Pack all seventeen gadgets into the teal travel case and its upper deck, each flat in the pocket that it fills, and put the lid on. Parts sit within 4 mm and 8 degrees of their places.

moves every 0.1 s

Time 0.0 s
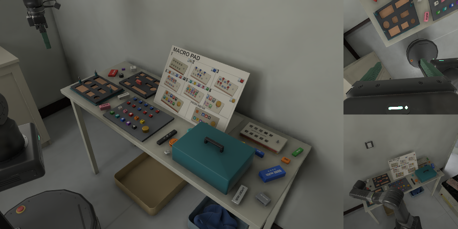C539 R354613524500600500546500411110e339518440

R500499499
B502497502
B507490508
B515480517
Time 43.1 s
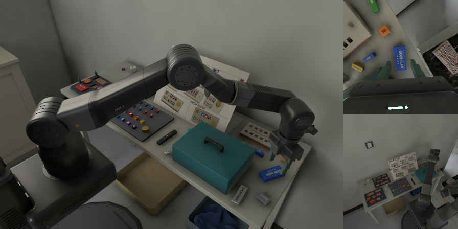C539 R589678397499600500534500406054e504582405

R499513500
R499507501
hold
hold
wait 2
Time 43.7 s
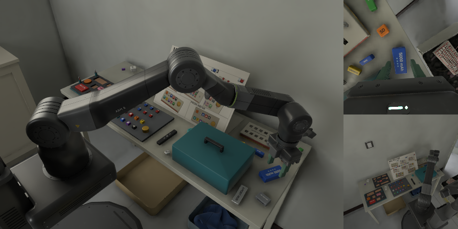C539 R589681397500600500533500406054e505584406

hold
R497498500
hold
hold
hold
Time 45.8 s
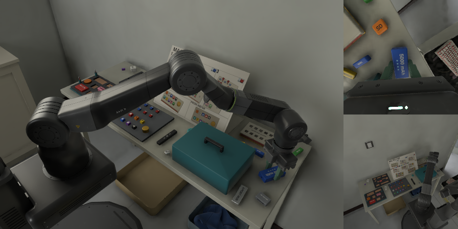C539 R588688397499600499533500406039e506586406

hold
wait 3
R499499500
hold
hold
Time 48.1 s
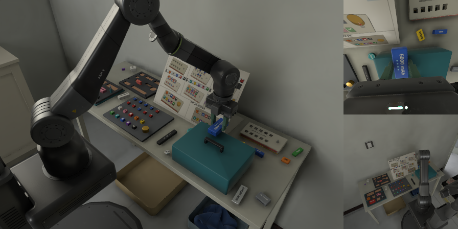C539 R539665439500600500575499434039e473544425

R451499541500485501500
R451499541500485501500
R452500541501486500500
R452501541501486500500
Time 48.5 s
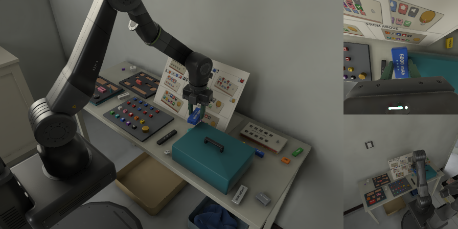C539 R518665456500600500588500452039e461539434

R451501541500485500500
R452500541500485500500
R452500541500486501500
R452501541501486501500
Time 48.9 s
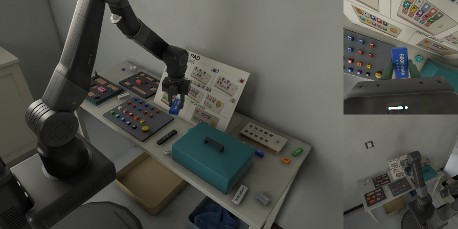C539 R498666474500600499596500472039e449536442

R452501541501485500500
R452501541500485500500
R452501540500486501500
R452502540501486501500
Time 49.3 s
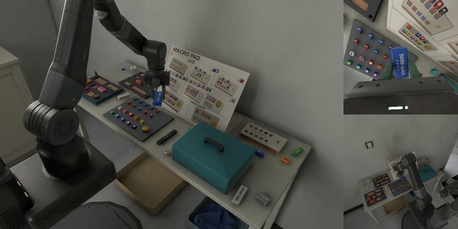C539 R477667491500600499600500494039e437535451

R453501541501485500500
R452501541500485500500
R452501541500486501500
R453501541501486501500
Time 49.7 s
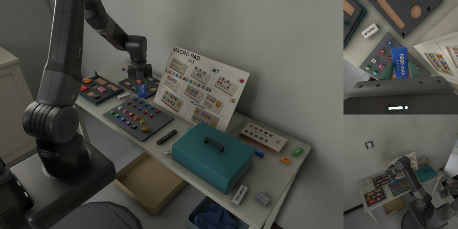C539 R457667509500600499599500515039e425537459

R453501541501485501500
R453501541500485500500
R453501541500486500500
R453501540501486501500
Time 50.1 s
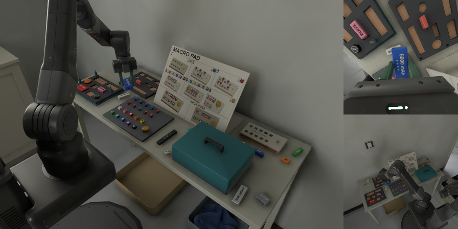C539 R436668527500600499593500536039e414541467

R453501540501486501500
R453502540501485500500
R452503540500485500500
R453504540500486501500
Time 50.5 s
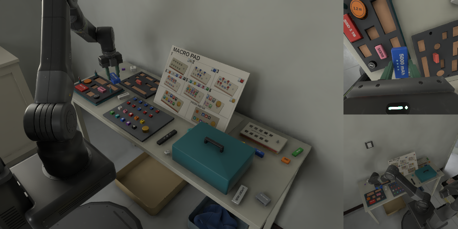C539 R416670544500600499583500556039e403549475

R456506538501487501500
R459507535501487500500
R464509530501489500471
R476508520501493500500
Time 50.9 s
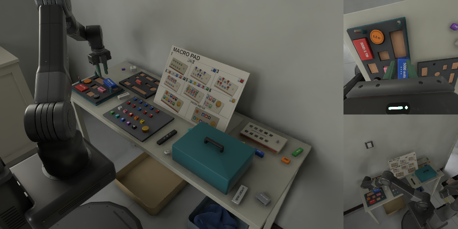C539 R399674559500600500572500569029e393559483

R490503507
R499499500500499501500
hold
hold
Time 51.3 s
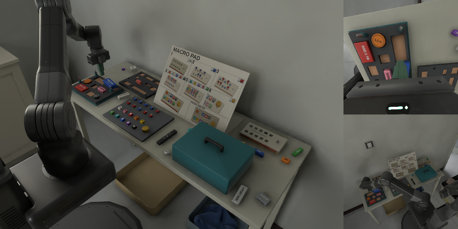C539 R398674560500600499571501571000e392561485

R500499499
R502499497
R507498493501502500500
R514497487501504500500
R520496482500506500500
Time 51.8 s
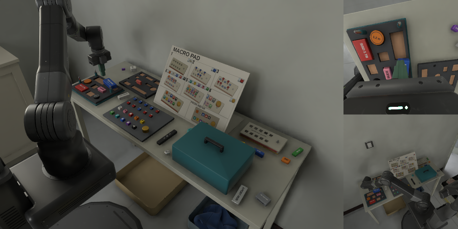C539 R401674557500600500573500569000e394559483

R521498481500507500540
R519502483500506500540
R513504487500504500540
R507505492500502499540
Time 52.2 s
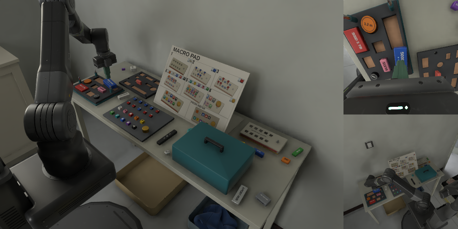C539 R409675551499600500578500562008e398555481

R503504496500501499540
R501502498500500500525
R501500499
hold
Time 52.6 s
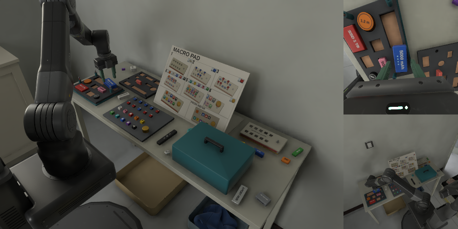C539 R410676550500600500579500562054e398556481

hold
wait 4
R501499498
hold
hold
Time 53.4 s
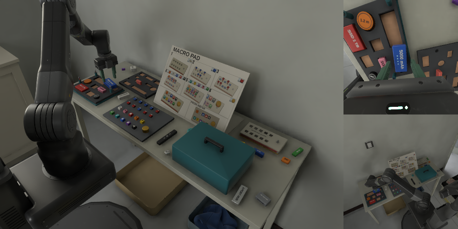C539 R410676550500600500579500562054e398556481

hold
R500506499
R499512499500501500500
R499513499
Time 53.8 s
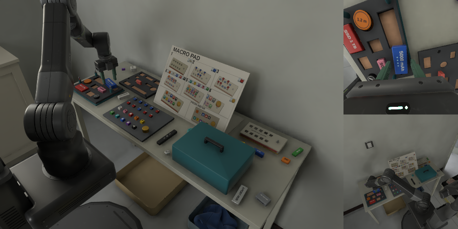C539 R410680550500600500579500561054e398557482

R500510500
R500507499
R500505499
hold
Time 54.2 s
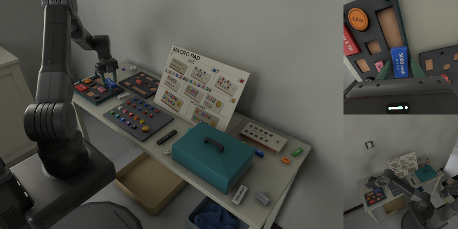C539 R410683550500600500579500561054e398559484

hold
R500499499501500500460
R500499499501500500460
R500499499500500500460
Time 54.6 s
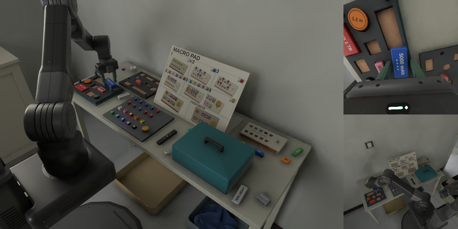C539 R410683550500600500579500561042e398559484

hold
R500500499500500500490
R500500499500500500490
R500500498500500500490
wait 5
R499492501500499500500
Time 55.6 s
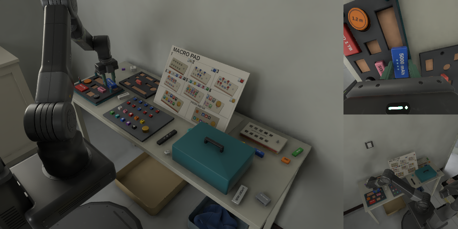C539 R410683550500600500579500561039e398559484

R495485503500498500500
R486481511500496500500
R477483518500493500500
R472489522500491500500
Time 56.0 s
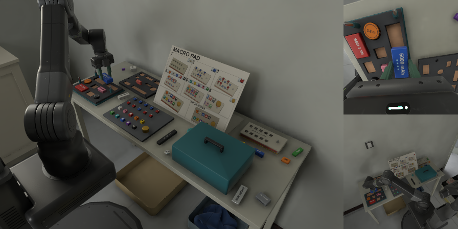C539 R403676556500600500574500567039e395559483

R473496522500492500500
R478502518500493500500
R483505513501495500500
R490506508501497500500
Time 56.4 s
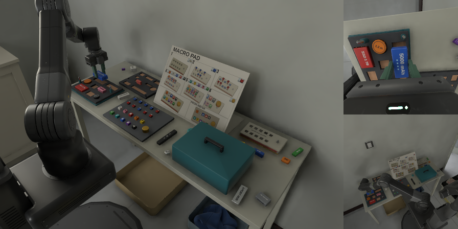C539 R394678563500600500568500574039e390565487

R495505503
R499502500
hold
hold
hold
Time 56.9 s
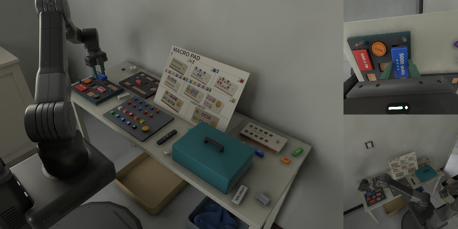C539 R393679564500600500567500574039e389567488

R500505499500499500500
R500511499
R500512499
R500508499
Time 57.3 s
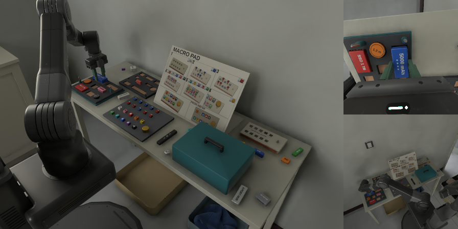C539 R393683564500600500566500575039e389569489

R500505499
R500504499
R500502499
hold
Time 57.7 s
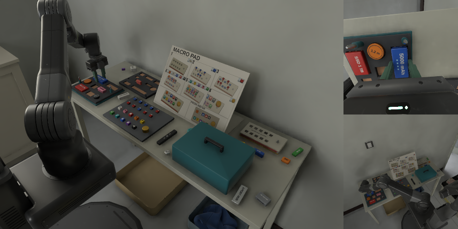C539 R393685564500600500566500575039e389570490

R500500499
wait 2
R500500498500500500510
R500500498500500500507
hold
R500500499
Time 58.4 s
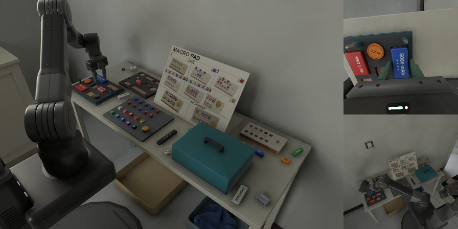C539 R393685564500600500566500575049e389570490

R501494498
R502486497
R508478490
R517473480
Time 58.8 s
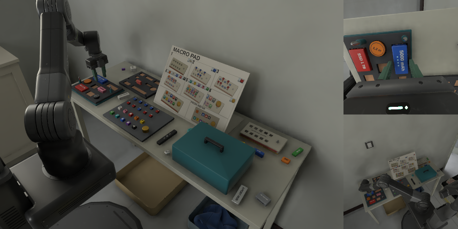C539 R394681562500600500566500575046e390566488

R528475469500501500500
R537481460
R542488454500501500497
R543491452500501500500
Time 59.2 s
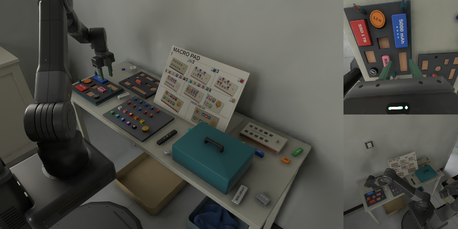C539 R409673547500600501567500574046e398552478

R543492452499502500500
R543493452
R543494452500501500500
R543495452500501499500
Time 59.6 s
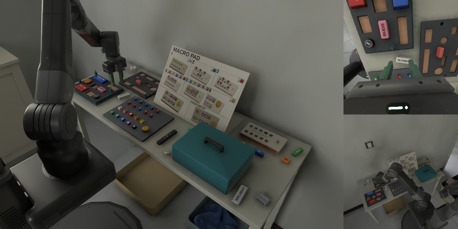C539 R428670527499600500569500573043e408542468

R543495452500501499500
R543495453500501500500
R543495452499501500500
R543495452499502499500
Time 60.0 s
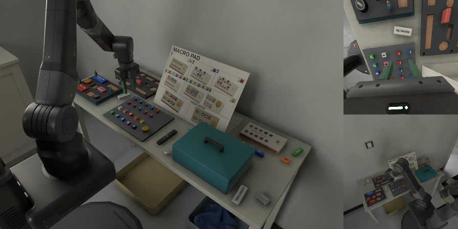C539 R446668507499600500570500571043e419535458

R543495453
R543495452500501500500
R544495452500501500500
R544495452
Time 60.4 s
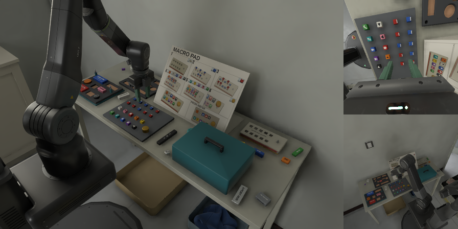C539 R465666487499600501571500570043e429531448

R543495453499501499500
R543495453499502499500
R543495453
R544496452
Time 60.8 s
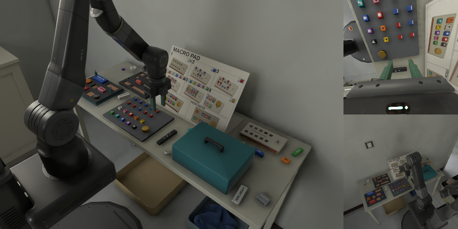C539 R483665467500600500573500569043e439530439

R544496452500501500500
R543495453500502500500
R543495453499502499500
R544495453
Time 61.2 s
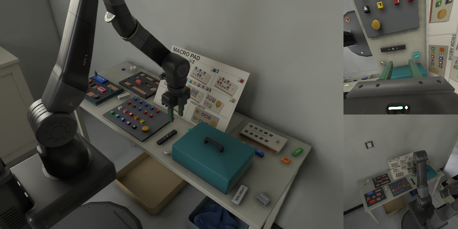C539 R502663447499600501574500567043e450530429

R544496453499501499500
R544496453
R544496453500501500500
R543496453500502500500
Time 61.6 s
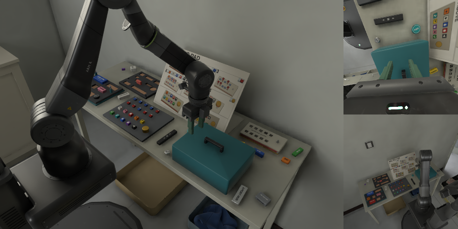C539 R521661427499600501575500566043e460533419

R543498453
R543499453499501499500
R543502453499501499500
R542505454
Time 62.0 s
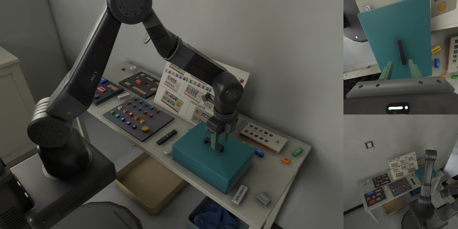C539 R540661407499600501576500565043e472540410

R542510454499502499500
R541515455
R539518457500501500500
R536520460500501500500
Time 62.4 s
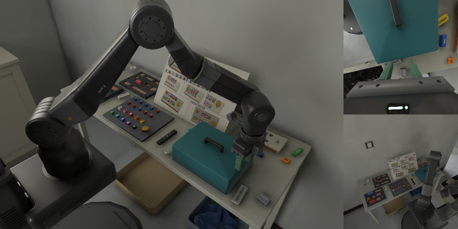C539 R558667387499600500577500563043e486552400

R532520464
R527519470500501499500
R521518476
R515517483
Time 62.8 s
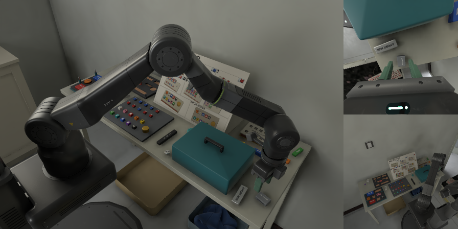C539 R570676374499600501578500562043e496566393

R509514489
R504510494
R501505498
R499502500
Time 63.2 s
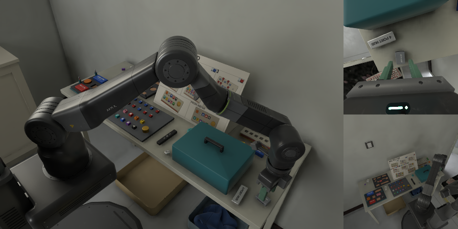C539 R573681371499600501578500562043e499571391

hold
hold
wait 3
R498499501
R498499502
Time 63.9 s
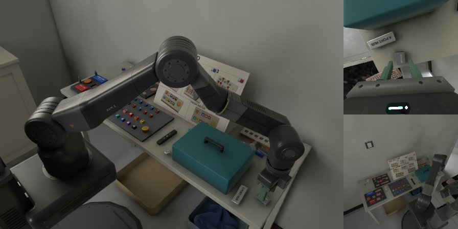C539 R573681371500600500578500562043e499571391

hold
hold
hold
R497506501
R496513502
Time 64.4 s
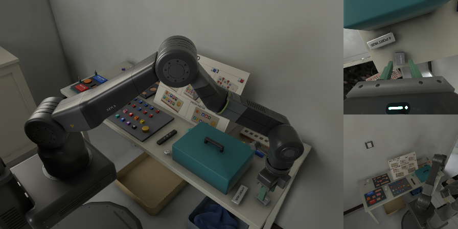C539 R573682372500600500578500562043e499571392

R497515502
R499511501
R499508500
R498506500
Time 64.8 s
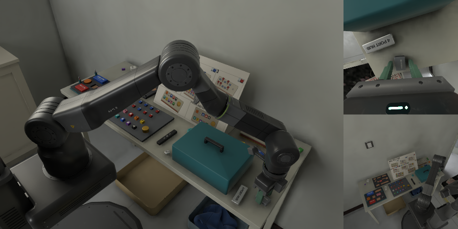C539 R572688372500600500578500562043e501574392

hold
R499500500
R500499500500500499460
R499499500500500500460
R499499500500500500460
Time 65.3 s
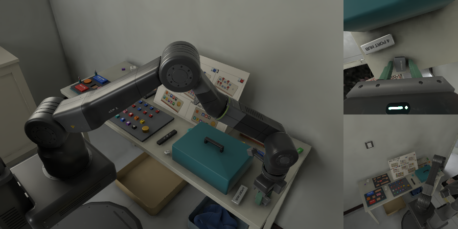C539 R572689372500600500578500562043e501574392

hold
R499499500500500500490
R499499499500500500490
R499499499499500500490
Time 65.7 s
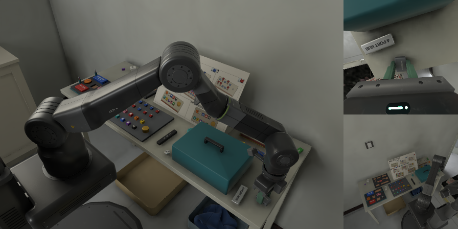C539 R572689372500600500578500562029e501574392

hold
hold
hold
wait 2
R498491501
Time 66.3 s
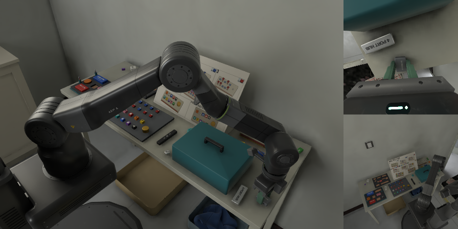C539 R572689372499600500578501562029e501574392

R497481502
R492468506
R485462511
R476461520500499500500
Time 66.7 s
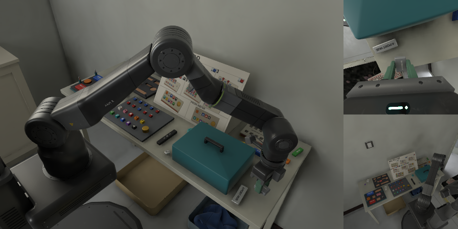C539 R568676375500600500578500562029e496565393

R468466527
R462471532501499500500
R459476534501499500500
R458480534500499500500
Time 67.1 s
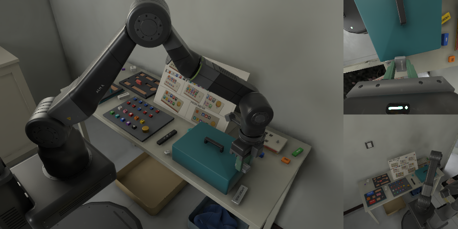C539 R552664389501600500577499564029e483548400

R458484535500499501500
R458488536500499501500
R457492537500499500500
R456496537500498500500
